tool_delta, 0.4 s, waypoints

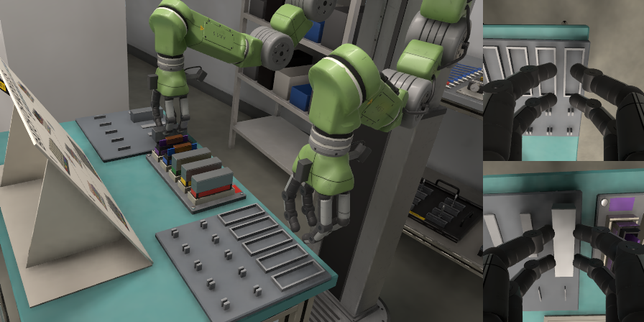R -128 492 971, 0 100 0, 53 0 -85, 16, tips 19 -15 146, 18 17 146, -18 16 146, -18 -16 145. L 155 447 565, 0 100 0, 52 0 -85, 13, tips 19 14 146, 18 -15 146, -18 -15 146, -18 15 146. Base. Camera 542, 5 51 86, 100 -10 0

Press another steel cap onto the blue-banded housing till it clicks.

R490562446500495499485t500530483i500457472m500457471r500542473 L500500500500500500501t500500500i500500500m500499500r500500500 B500500500
